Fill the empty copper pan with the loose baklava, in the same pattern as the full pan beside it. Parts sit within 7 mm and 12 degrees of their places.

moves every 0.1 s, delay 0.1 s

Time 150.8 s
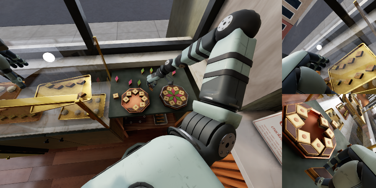C558 R516645349500600500400500497010t513522605i513554606m505537558r492534552e565539321 L411560300500600500550500414081t513510603i518411604m503411605r489410602e413513212 E470558

R462495473
R459497471500498500500e478497504
R457498470500498500500e475498504
R457499469e469499504
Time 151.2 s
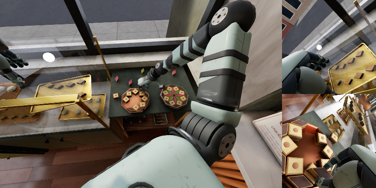C558 R501642339500600500400500494010t512522604i513554606m505537558r492535551e558536321 L411560300500600500550500414081t513510603i518411604m503411605r489410602e413513212 E470558

R458500469500498501500
R459501471
R463503474500498500500
R470505478
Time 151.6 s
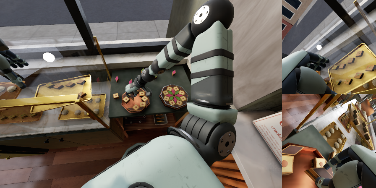C558 R483643327500600500400500492010t512522604i513554606m505537558r492535551e544535323 L411560300500600500550500414081t513510603i518411604m503411605r489410602e413513212 E470558

R479506484500499501500
R487505490500499501500
R494503495
hold
